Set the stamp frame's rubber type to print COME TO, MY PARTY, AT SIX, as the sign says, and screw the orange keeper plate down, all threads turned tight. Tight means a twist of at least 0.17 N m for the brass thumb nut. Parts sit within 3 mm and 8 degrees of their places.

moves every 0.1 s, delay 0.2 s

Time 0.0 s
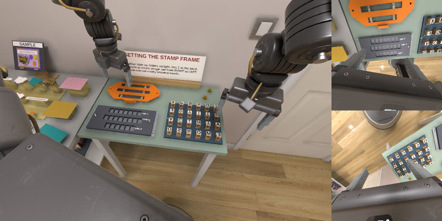C551 R551593314500600500411500546110e576483268 L448601371500600500589500454110e406500337 E526551

hold
R500498500 L500497500
R500492500e500492500 L500491500e500492500
R500483500e500483500 L500483500e500483500
R500475499e500476499 L500476499e500476500
R500471499e500474497 L500471499e500474498
R500473499e500475498 L500473499e500475498
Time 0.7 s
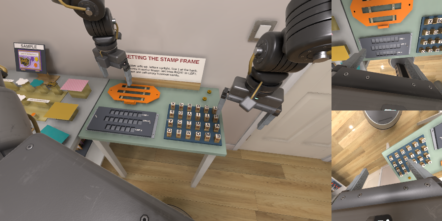C551 R551593315500600500411500546110e576484268 L448600371500600500589500454110e405501336 E526551

R500477500e500478500 L500477500e500477500
R500479500e500478501 L500479500e500478501
R500478500e500477500 L500478501e500478500
R500478500e500477500 L500478500e500478500
R500479499e500479501 L500479499e500479501
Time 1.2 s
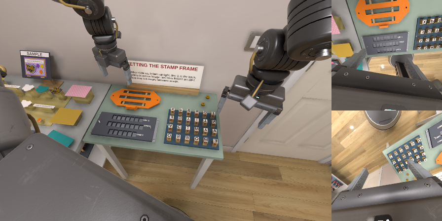C551 R551592314500600500411500546110e576483267 L448599371500600500589500454110e405499336 E526551

R500483500e500481503 L500483499e500481502
R501491500e500488503 L500491500e501488502
Re500496502 Le500495501
hold
R500499500 L501499500
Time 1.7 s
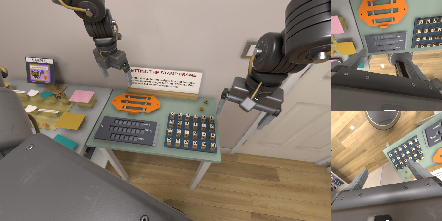C551 R551593315500600500411500546110e576484268 L448601371500600500589500454110e406500337 E526551

hold
hold
B500500501
B500500505
B500500512
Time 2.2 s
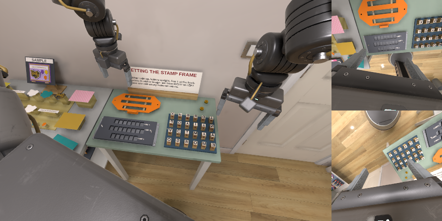C551 R551593314500600500411500546110e576483268 L448601371500600500589500454110e406500337 E526551

B500500520
R498500500 L498500499 B500500528
B500500534
B500500541
L499499500 B500500547
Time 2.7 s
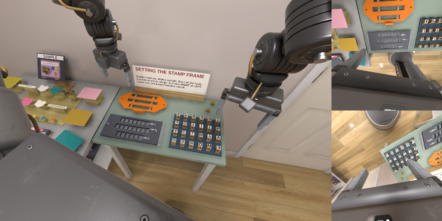C551 R551593314500600500411500546110e576483268 L448601371500600500589500454110e405500337 E526551

R500499500 B500500554
L499500500 B500500559
R499499500 B500500565
B500500570
L499499499 B500500573
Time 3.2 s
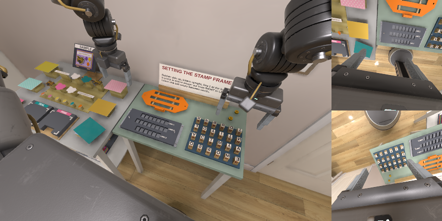C551 R551593315500600500411500546110e575483268 L447601371500600500589500454110e405500337 E526551

L499499499 B500500577
R500500499 B500500580
B500500583
B500500585
B500500587
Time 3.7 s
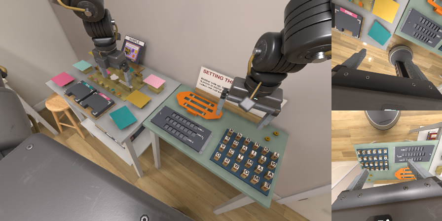C551 R551593315500600500411500546110e577483266 L447601371500600500589500454110e408500339 E526551

B500500586
B500500588
B500500586
B500500585
B500500583
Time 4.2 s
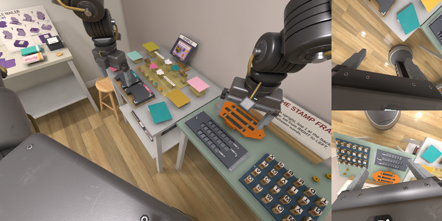C551 R551593315500600500411500546110e577483265 L447601371500600500589500454110e409500339 E526551

B500500582
B500500578
B500500572
B500500569
B500500564
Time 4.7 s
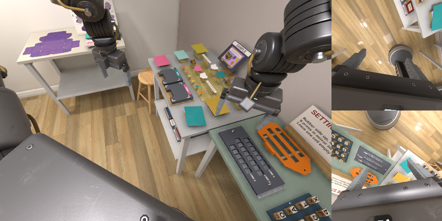C551 R551593315500600500411500546110e577483266 L447601371500600500589500454110e408500338 E526551

B500500559
B500500554
L501500500 B500500548
B500500541
B500500534
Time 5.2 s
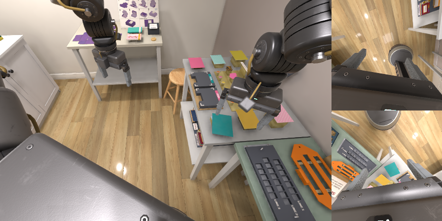C551 R551593315500600500411500546110e577483267 L447601371500600500589500454110e407500338 E526551

R502500499 L502499500 B500500527
B500500520
B500500513
L502500500
B508500501
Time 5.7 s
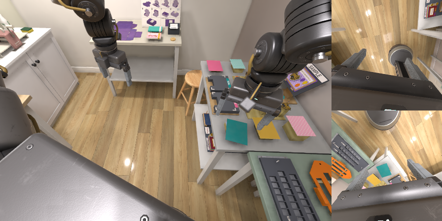C551 R551593314500600500411500546110e576483268 L448601371500600500589500454110e406500337 E526551

B522500500
B537500500
R504503506 B548500500
B555500500
B554500501
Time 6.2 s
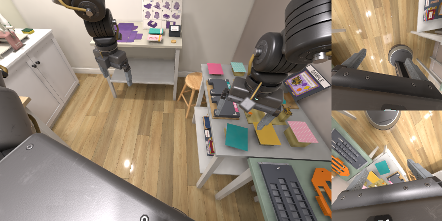C551 R551593315500600501411500546110e575483268 L448600372500600501589500454110e405500336 E526551

B547500501
B535500500
B519500500
B505500496
B499500487
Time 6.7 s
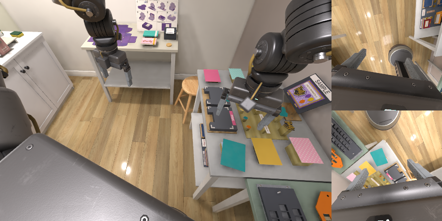C551 R551593314500600499411500546110e575483266 L448601371500600499589500454110e405499334 E526551

B499500473
B500500460
R504502502 B500500448
L505501502 B500500438
R502500499 L503499500 B500500430
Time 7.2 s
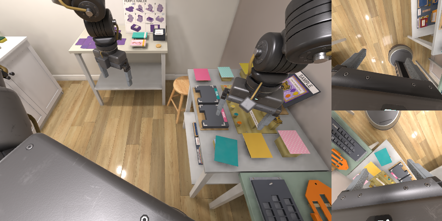C551 R551593315500600500411500546110e576483270 L448601372500600500589500454110e404500336 E526551

B500500425
B500500423
B500500423
B500500425
B500500429
